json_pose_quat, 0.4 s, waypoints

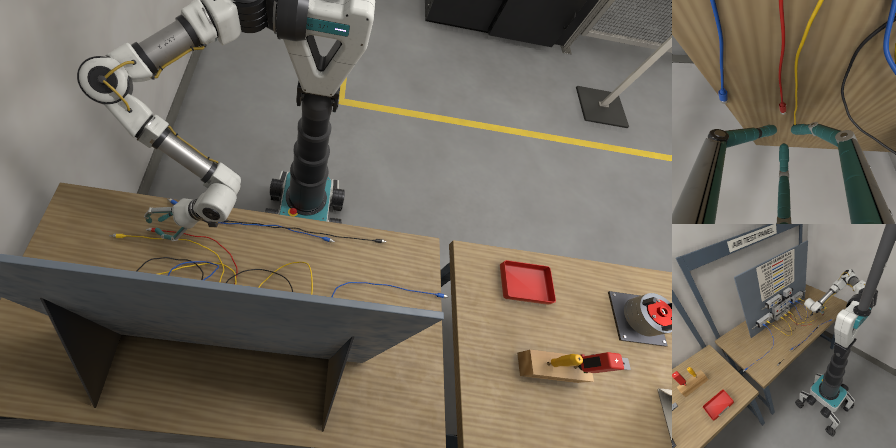R 450 -429 877, -2 -73 -68, 89 -32 32, 25, tips 0 -19 200, 17 10 200, -16 10 199. Base. Camera 911 23 1964, -45 7 -89, -10 99 13
{"arm": {"position": [0.450, -0.429, 0.877], "rotation": [0.336, 0.784, 0.475, -0.214], "gripper": 0.025, "thumb": [0.000, -0.019, 0.200], "index": [0.017, 0.010, 0.200], "middle": [-0.016, 0.010, 0.199]}, "base": [0.000, 0.000, 0.000]}

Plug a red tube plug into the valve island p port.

{"arm": {"position": [0.443, -0.447, 0.857], "rotation": [0.336, 0.786, 0.473, -0.214], "gripper": 0.026, "thumb": [0.000, -0.020, 0.199], "index": [0.017, 0.009, 0.199], "middle": [-0.017, 0.009, 0.199]}}
